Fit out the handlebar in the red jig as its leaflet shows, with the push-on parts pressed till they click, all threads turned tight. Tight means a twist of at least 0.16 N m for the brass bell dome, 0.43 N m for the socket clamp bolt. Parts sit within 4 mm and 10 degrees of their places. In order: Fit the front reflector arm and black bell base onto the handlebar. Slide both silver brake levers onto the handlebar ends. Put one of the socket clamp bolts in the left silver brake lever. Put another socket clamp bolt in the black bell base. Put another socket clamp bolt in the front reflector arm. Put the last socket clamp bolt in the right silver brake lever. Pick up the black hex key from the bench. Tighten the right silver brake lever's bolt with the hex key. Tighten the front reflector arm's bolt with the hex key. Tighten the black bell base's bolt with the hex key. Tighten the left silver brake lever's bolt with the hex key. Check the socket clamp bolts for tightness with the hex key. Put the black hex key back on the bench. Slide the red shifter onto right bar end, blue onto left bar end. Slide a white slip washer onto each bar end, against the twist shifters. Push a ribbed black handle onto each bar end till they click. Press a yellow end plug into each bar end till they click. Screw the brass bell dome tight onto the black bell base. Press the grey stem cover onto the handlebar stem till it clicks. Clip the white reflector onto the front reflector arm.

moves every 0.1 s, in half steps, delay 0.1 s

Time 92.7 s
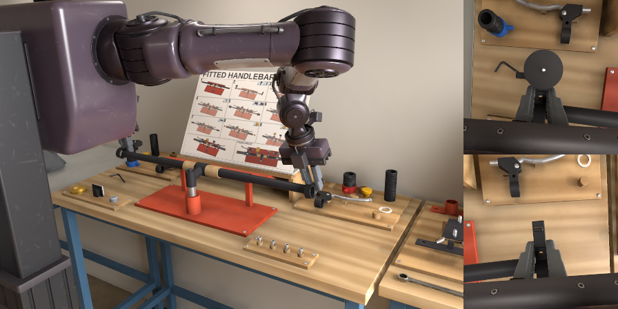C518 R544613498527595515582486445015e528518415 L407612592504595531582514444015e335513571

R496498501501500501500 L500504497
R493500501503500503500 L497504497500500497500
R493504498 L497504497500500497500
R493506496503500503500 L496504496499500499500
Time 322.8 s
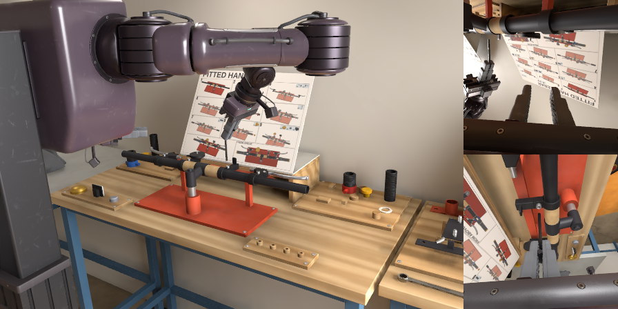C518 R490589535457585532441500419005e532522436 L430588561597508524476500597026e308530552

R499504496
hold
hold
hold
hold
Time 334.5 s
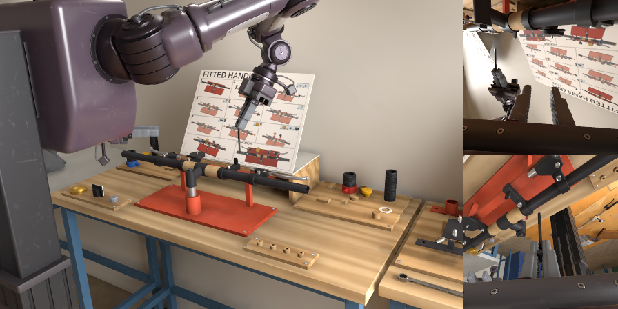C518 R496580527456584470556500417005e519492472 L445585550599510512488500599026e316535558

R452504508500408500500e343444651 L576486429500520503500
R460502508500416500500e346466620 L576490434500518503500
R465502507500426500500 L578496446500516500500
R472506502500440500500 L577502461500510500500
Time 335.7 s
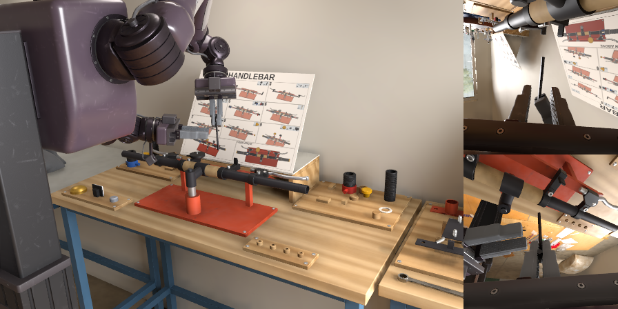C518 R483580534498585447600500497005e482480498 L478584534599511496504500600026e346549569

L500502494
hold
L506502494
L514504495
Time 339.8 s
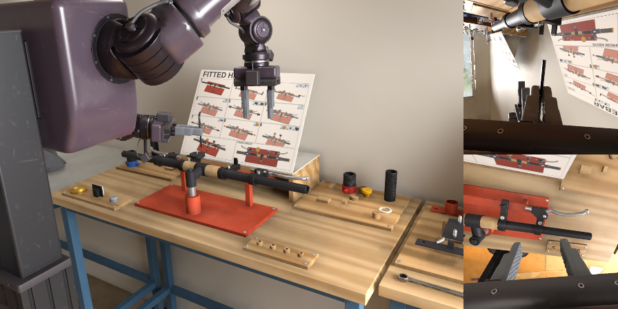C518 R517574522501600497592498460054e522482446 L470583541599512498502500600005e334541568

R605528465526530489500e540576444 L424486591500492497500
R602544490524530485500e533576476 L424488591501494499500
R595558517523526483500e524566516 L423492590501496504500
R587570538520524483500e521564544 L418498588504504516500
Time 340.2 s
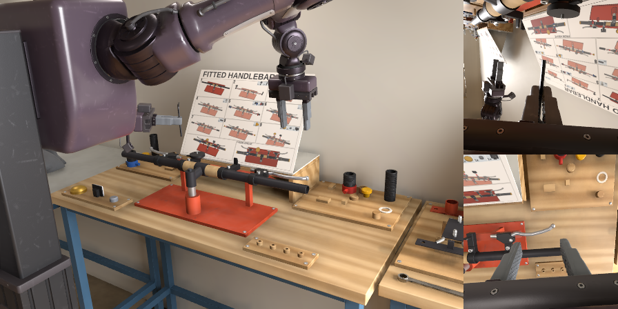C518 R540582518511598515580500441054e529498432 L454579561599511504496500600005e316530559

R581574549519522482500e516558562 L416504582507512527500
R577574553520522480500e510544574 L410510580507520538500
R576572552520522480500e506538584 L407516577507524544500
R573572552519520482500 L407514577508524548500
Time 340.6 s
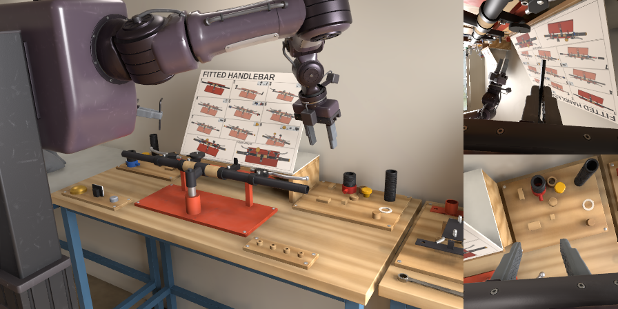C518 R556596527525594523570499429054e531507436 L438580577596529496505496600005e306523550

R567572555517518483500 L406514578508524548500
R552566553513512487500 L406514578508526548500
R532558550509506492500 L406514578508526548500
R516548543506504494500 L406516575504518550500
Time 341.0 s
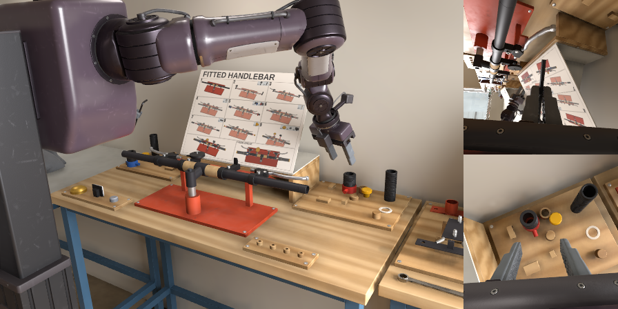C518 R573613539540587529559499419054e531516451 L415584597575564482527496596005e308520552

R507538535 L413520565499504548500e584474577
R500526525 L442532540491474542500
R498514513 L472544517484446535500
L487554498480432528500
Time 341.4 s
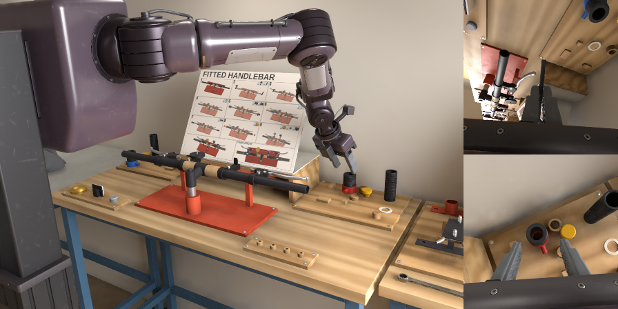C518 R575621546542586529558499419054e530520458 L400588610554582482523507597005e313518558

L493552496481428524500
R499502496 L493552496480426522500
L493552496480426522500
L494552494480426522500
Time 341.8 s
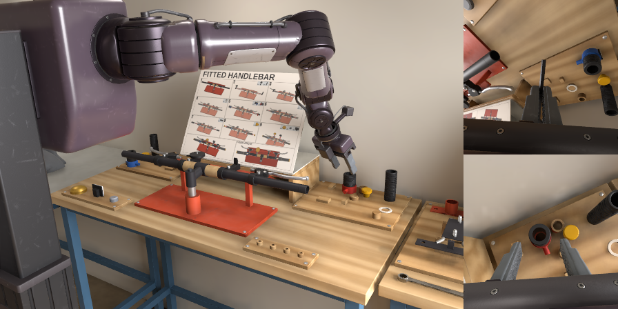C518 R575621547542586530558500419054e530520459 L397601610542591496460522589005e314520558

L493550493480426522500e555504545
L490550490480426522500
L492548491480426522500
L490552487479426521500
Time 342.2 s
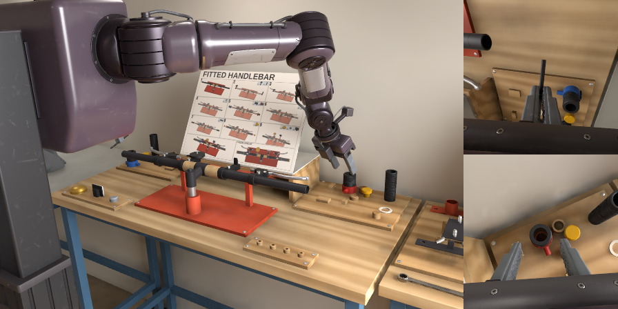C518 R575621547542586530558500419054e530520459 L396612609526597501416522550005e319522563

L490550490480426522500
L490548490480426522500
L490548487481430521500e584522543
L493556487484440518500
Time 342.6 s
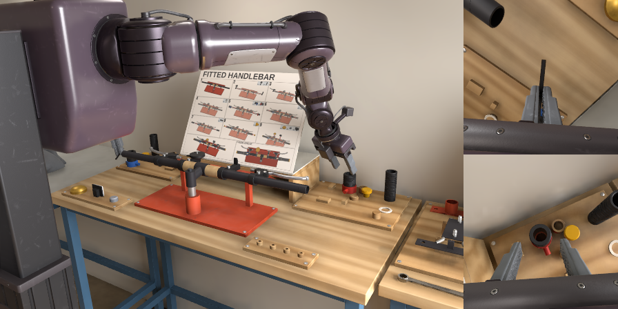C518 R575621547542586530558500419054e530520459 L395623608510599495401510494005e329525569

L493560490489454514500
R499500493 L494558491493474507500
L494550494497490503500
L496536496
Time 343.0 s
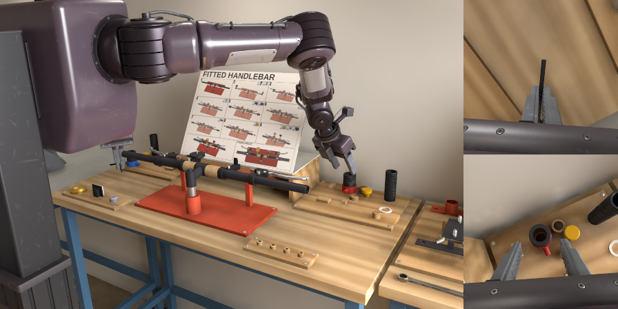C518 R575621547542586530558500419054e530520459 L394636607504599489406500466005e336531571

L496522496
L499510496
hold
hold
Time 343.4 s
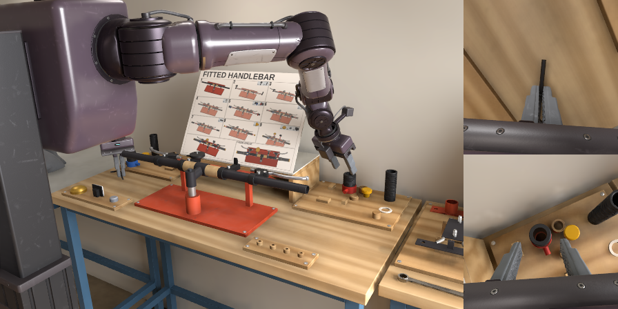C518 R575621547542586530558500419054e530520459 L394640607503599489406500465005e337532572

hold
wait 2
L496500499
hold
L496500496
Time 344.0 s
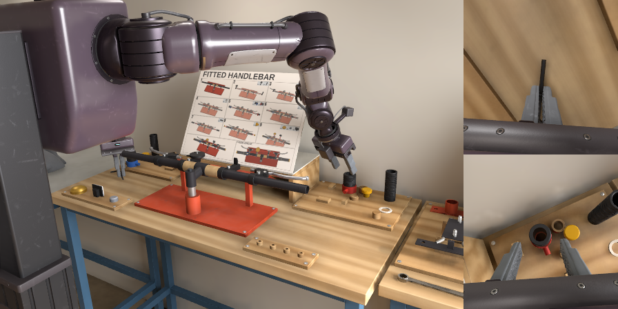C518 R575621547542586530558500419054e530520459 L394640607503599489406500465005e337532572

L496500496
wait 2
R501506496 L497504494
R507514499500498500500 L497510494
R511526503 L496512496
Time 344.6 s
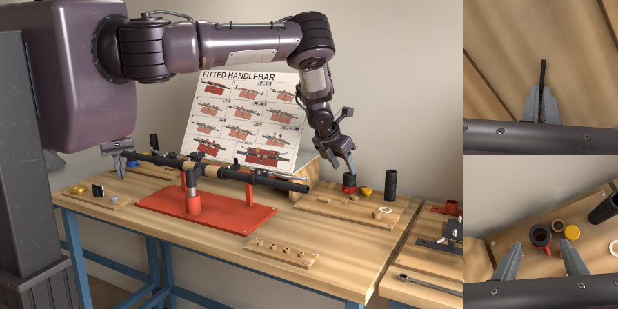C518 R576622547542586530558500419054e529521460 L393640607503599489406500465005e337532572

R514536506500496500500 L497510497
R514536506
R514530503500498500500e471556559
R508520500
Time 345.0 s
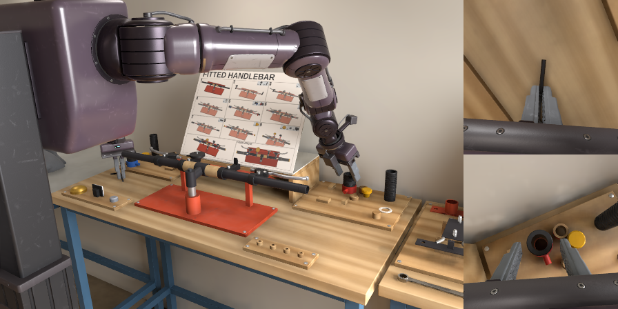C518 R579629549541586531560500420054e528525464 L394642607503599489406499465005e338533572

R503514494
hold
hold
hold
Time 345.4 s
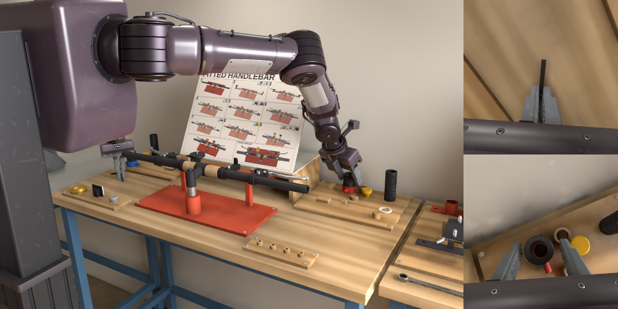C518 R581632550541586531560500420054e527529465 L393642607503599489406500465005e338533572

R494500494500498500460 L497502494500500500518
R494500494500498500460
R496500493500500500460
L497500497
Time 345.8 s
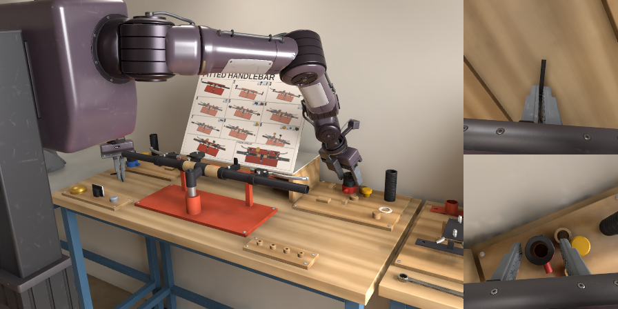C518 R581632551541586532561501421047e527529465 L393642607504599489406500465005e338533572

R496502493499500499460
R494502491497500500490
R494502491499500501490
R496502493500498500490
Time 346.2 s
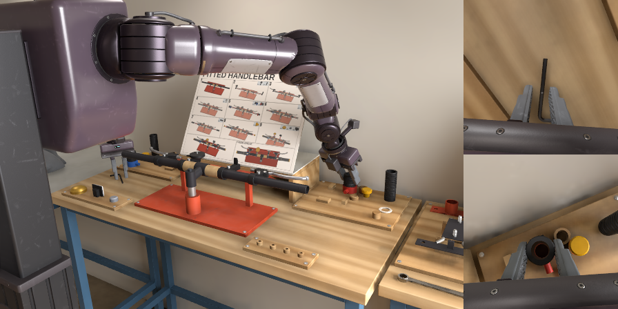C518 R581631550541586531560500420036e527529465 L393642607504599489406500465023e338533572

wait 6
R493502493
R492504494
R492504494
hold
hold
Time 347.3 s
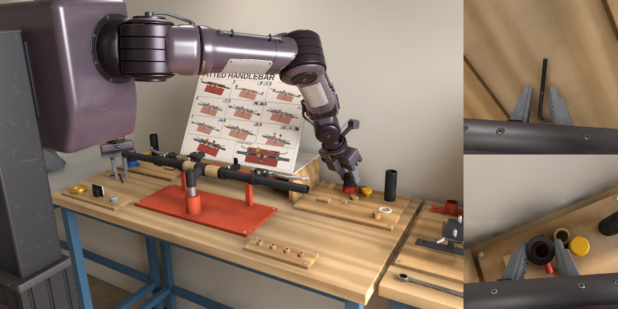C518 R581631550541585531561500421036e527529465 L393642607504599489406500465023e338533572

hold
R493494496 L497490494
R492480494 L497474494
R496460487500492500500 L497450497
R496452479500482500500 L496430496
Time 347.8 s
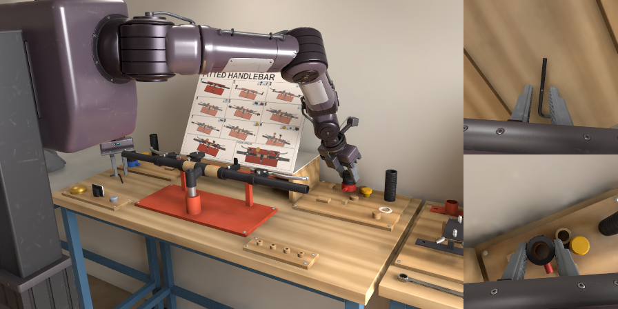C518 R579627550540586532563500422036e528526462 L394636607504599490406500465023e336530571

R496468462500462500500 L497408494500504500500e518468510
R492490446500442500500 L499396496500512500500
R491500433501426501500e509512458 L499408501501538499500
R488504425500416500500e506522460 L496432504500568497531e545464520
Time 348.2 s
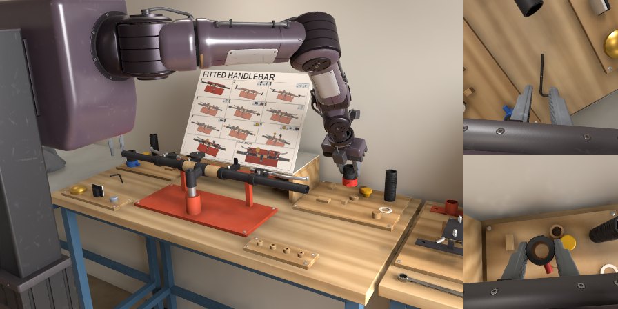C518 R578623543527586543585500447036e531521452 L393617607503599490404501473023e332524570

R485502422500412500500e500524477 L496462507500584497500e559456523
R484500423501412501500e499518504 L496486513503588497500e560466528
R485500425501420501500e498518527 L491500511501590496500e559484523
R487500432500430500500e499520545 L493502513501592496500e555490525
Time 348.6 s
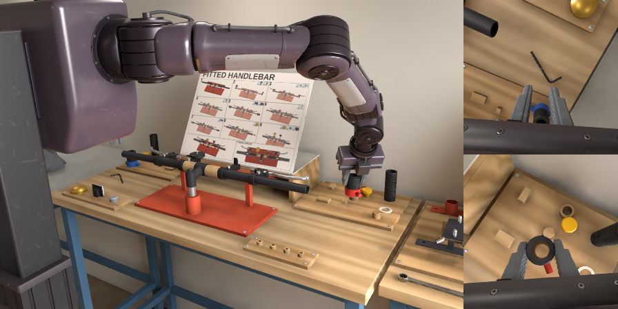C518 R575624527495585552600500509036e532522437 L393610609500600491406503535031e334516571

R487512443500444500500e496526562 L493502510501592496500e555492519
R489524457500460500500e496532571 L493500510501590496500e551492518
R492528474500478500500 L493500510503590494500e551494518
R494530489 L493500510504590496500e546498516
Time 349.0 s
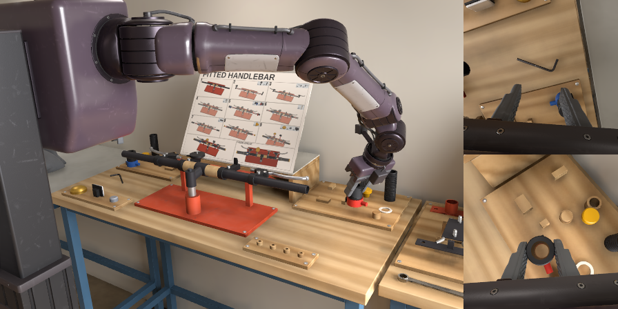C518 R573628517476585547589500546036e532525440 L393610613498600493459505591054e336512572

R494524494 L493500510503592497500
R494516494499500499517 L494500508501592496500
R496506496 L496498510503590494500
L494500511504590496500
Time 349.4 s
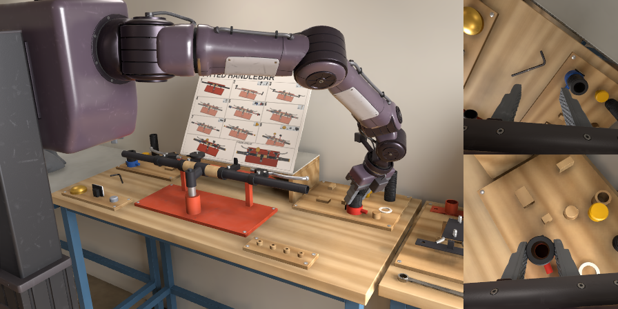C518 R573631517476585546589500547036e532527442 L392610616498600497527503596054e337511572

L494500511504590496500
L497500511504590496500
L497500511509590492500e520508509
L497498511513590487500e504518504
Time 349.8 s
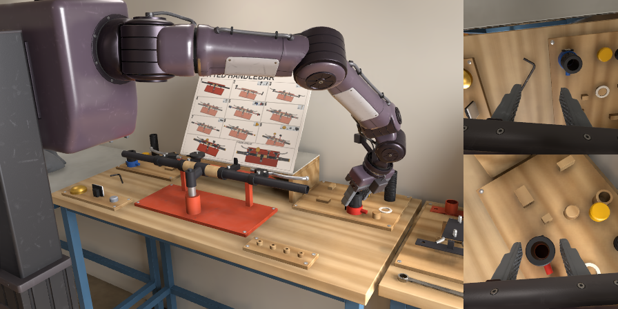C518 R573632517476585546589500546053e532527442 L393609620502600502582497557054e335510571

L496498510517588486500
R496496493500502500500 L498498510519588485500
R497498494500510500500 L500498511517588483500e499516501
R499500496500520500500 L500498511517586483500e504516504
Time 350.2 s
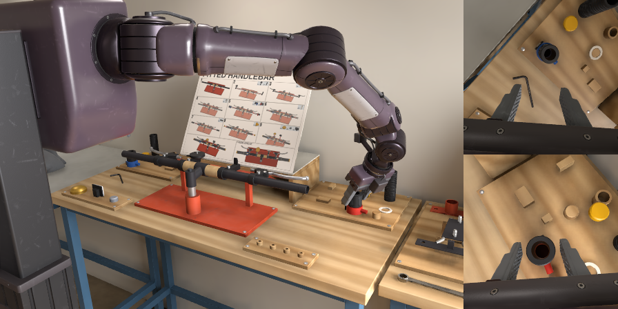C518 R573632517477585547590500544053e532527441 L393609623518598508598483492054e326513567

R499504496500536500500 L500500508517586483500e511514509
R500502497499554499500 L501498507520588483500
R500502494497572500500 L500496506519588482500
R501500496500584500500 L499496504517588483500
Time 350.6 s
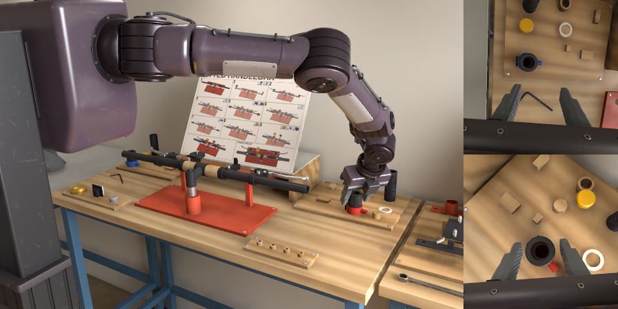C518 R574632517497586551600500506053e531527430 L394608625535594504569477432054e322515564

R501502496500586500500 L499496504519588485500e555508533
R503502497500584500500 L499498504520588483500
R503502497500576500500 L497500503517588483500
R501500496500566500500 L496498504517588483500
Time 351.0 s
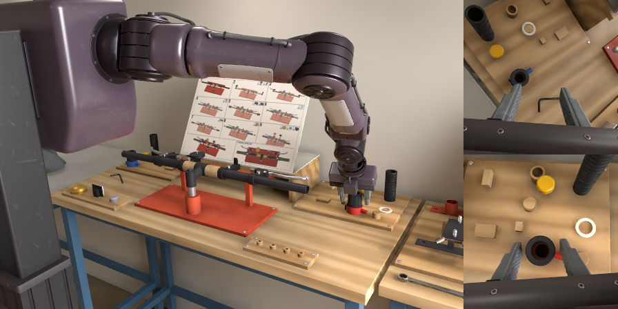C518 R575632517527586543584501446053e530529424 L394608627544589489508484402054e327515567

R499500496500554500500 L497498503517586483500
R499500496500542500500 L493506504516580485500
R499502493499528499500 L491526517513560487500
R499502496499516499500 L491548528510540493500
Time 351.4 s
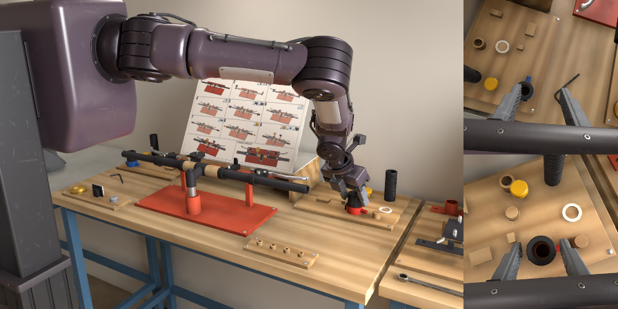C518 R575632517540586532562500421053e531530427 L394610630544586473452497413054e342514574

R499502496500506500500 L491552525506520497500
L493542518
L493528507
L493516498
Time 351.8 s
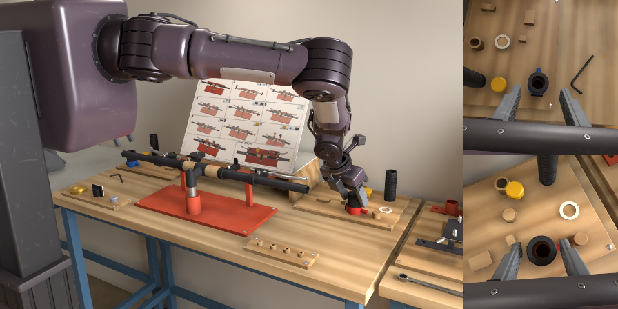C518 R575633517541586531560500420053e531530428 L394619636542586470443499418054e353521577

hold
L496500490500498500500
hold
hold
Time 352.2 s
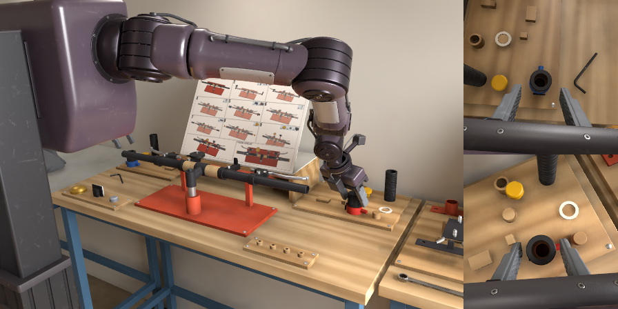C518 R575632516541586531560500420053e531530428 L394621637543585470443499418054e356525577

R499500496
hold
R500498494
R500498494
hold
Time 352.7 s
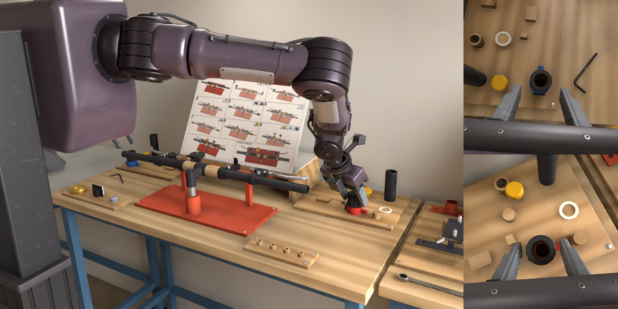C518 R575632516541586531560500420053e531530428 L394621637542585470443499418054e356525577

hold
R499500496 L496504487
R499500496500502500460 L500514483
R499500496500502500460 L507526479
R499502496500500500460 L513534476500500500500
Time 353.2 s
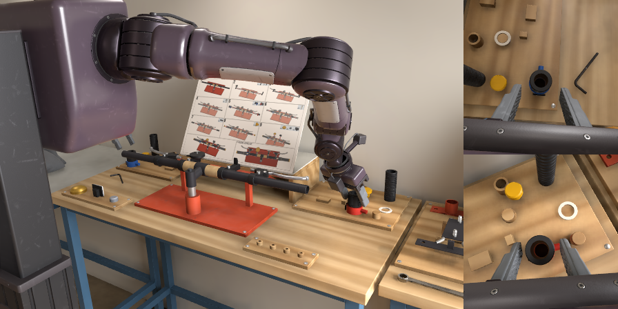C518 R575632516541586531559500419052e531530427 L395623636542585470443499418054e356526577

R499502496500498500460 L513536476
R499502496500500500490 L512530478
R499502496500500500490 L504518482
R499502496500500500490 L499510484
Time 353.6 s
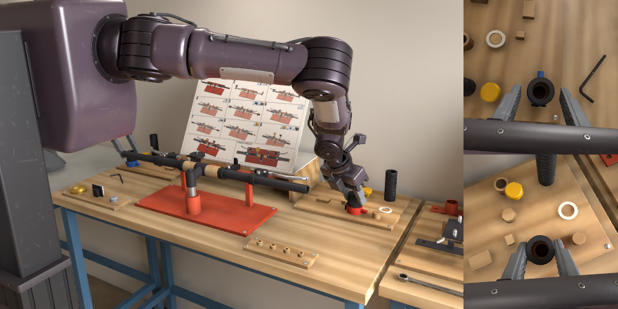C518 R575632516541586531559500419036e531530427 L398631634542585469443499418054e358531576

L497502486
hold
hold
L494496489501498501460
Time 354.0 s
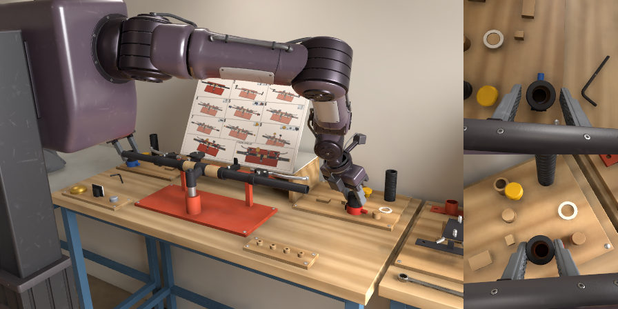C518 R575632516541586531559500420036e531530427 L399632633542585470443499418054e358531576

L494496489501498501460
L493496487500500500460
hold
L494498489501498499460
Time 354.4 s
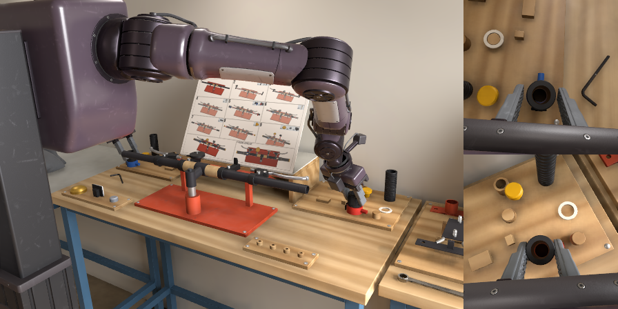C518 R575632516541586531559500420036e531530427 L399632633542585469442499418037e358531576

hold
hold
hold
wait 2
R499492496 L494488489
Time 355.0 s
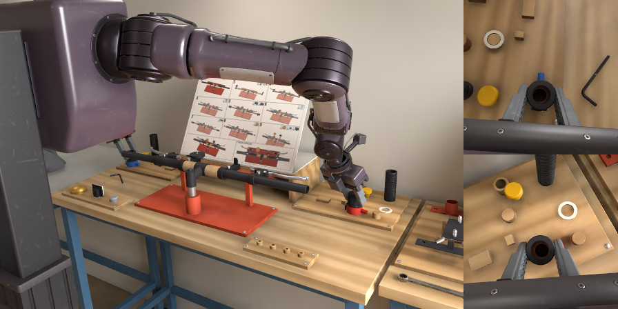C518 R575632516541586531559500420036e531530427 L399632633543585470443500418036e358531576

R499480496 L494472489
R500458497 L493446490500496503500
R496442493503500503500 L492430489500486506500
R486442480515498519500 L489434480496456516500
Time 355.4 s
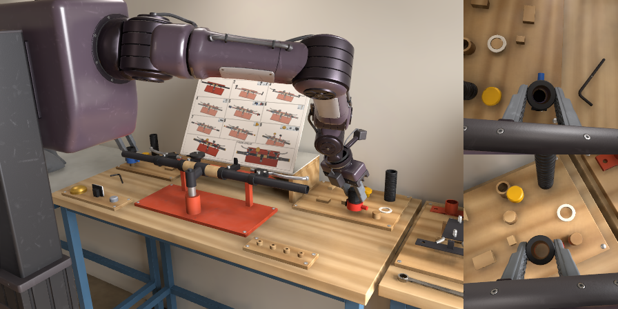C518 R575625516541586531559501420036e530527423 L399624634542586471445499417036e352522576

R474454467531494537500 L486448472493428527500
R464470457545492554500 L486456469492414535500
R460480450554490564500 L486464469491408537500
R460484447559490569500 L488468470492406535500
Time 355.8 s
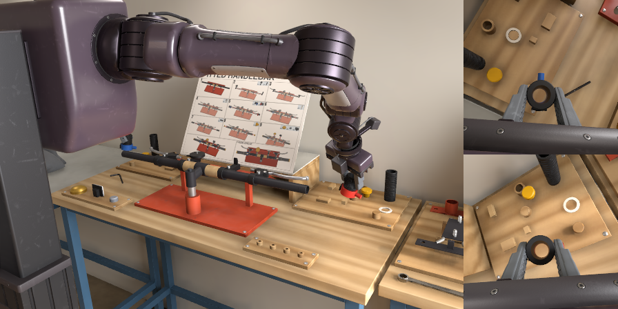C518 R568616509512583554556539427036e524524406 L397612629534593489497490401036e334515571

R460482447557490567500 L489470472492410535500
R467482452546490556500 L489476474493424530500
R474484461536492543500 L489482477493438524500
R476486467533494537500 L489482477493444521500
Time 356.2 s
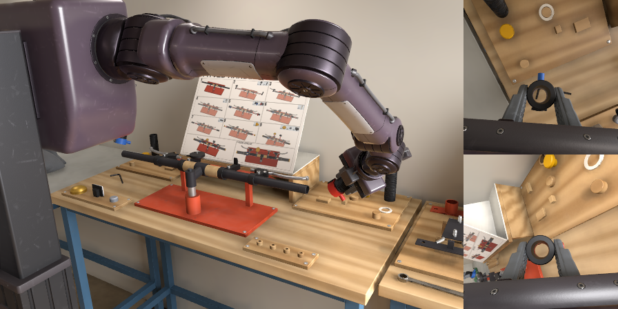C518 R561612499476554581532583454036e522524402 L395606623514599500558492419036e332513570

R471490467531494534500 L489486474486444517500
R464494466525494531500 L491494467477440511500
R459498467524496530500e507582544 L491502462470434507500e569498525
R455504471518496521500 L493506456459428501500e565496523
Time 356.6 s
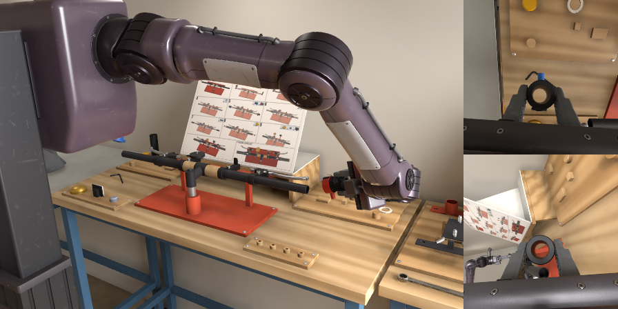C518 R556609493463529588511596473036e523533406 L394604618504599490588492453036e337513572

R454510478511496511500 L494510453449422494500e555510522
R463510485506498506500 L495514449445418489500e544524516
R473506493 L498514452445416489500e525536512
R486504497 L499512453446418488500e504540504
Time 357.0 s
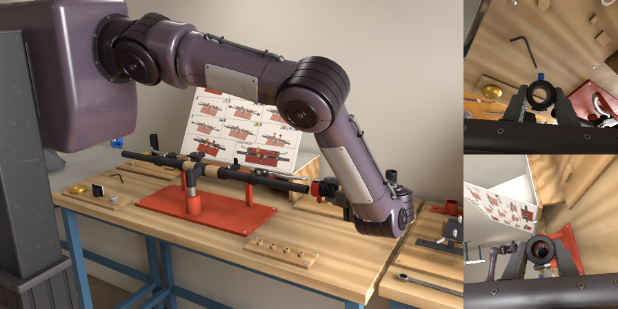C518 R548611489459519589503598481036e522537406 L394606608523589461597482517036e336516572

R494502497 L502512456446420488500e490546496
L505514456451428489500
L505518453459438490500
L503516452473456493500
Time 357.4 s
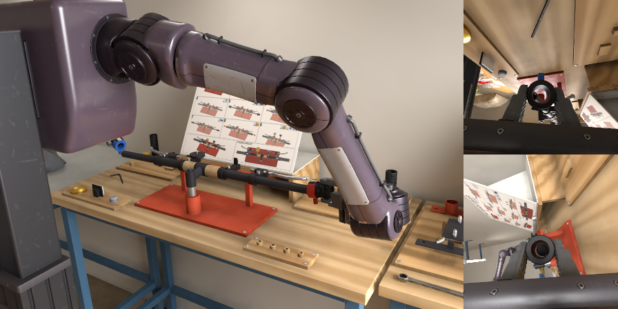C518 R547611489459519589503598481036e522537406 L395608600555570453570493571036e322524565

L503516452484476496500
L505514462493490498500
L503510475
L500506486
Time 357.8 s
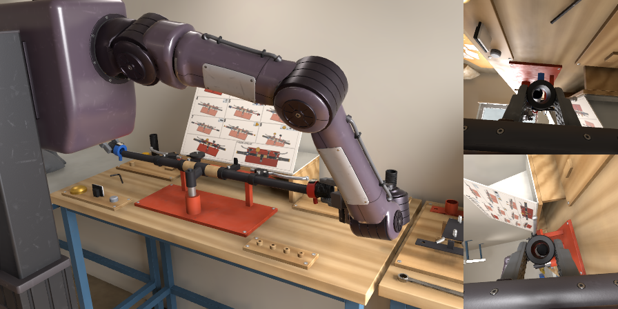C518 R547611489459519589503598481036e522537406 L396611592564563456557500582036e315526559

L499502493
hold
hold
hold
hold
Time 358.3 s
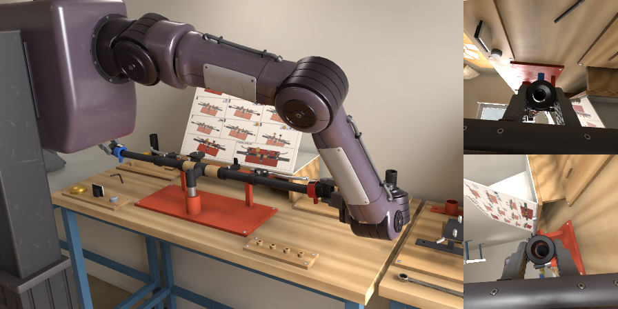C518 R547611489459519589503598481036e522537406 L397611591564563456557500582036e315526559

R497502497
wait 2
R494502500 L500500494
R493502501 L503500492
R491500503 L506502492
R489502503 L506504492500498497500
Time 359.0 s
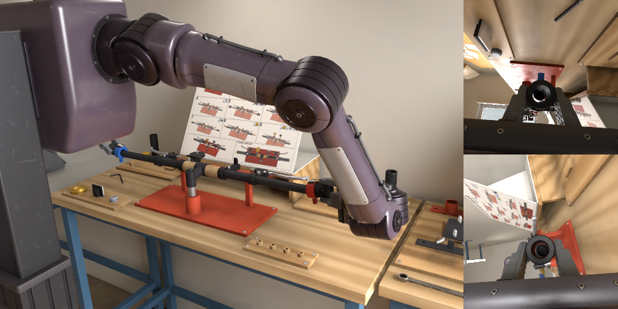C518 R547611490459519589503598481036e522536406 L397611590564563456557500582036e315526559

hold
R494504500501500501500 L502504493499500499500
R496506499 L503504494499500499500
R496506499 L503506494499500496500
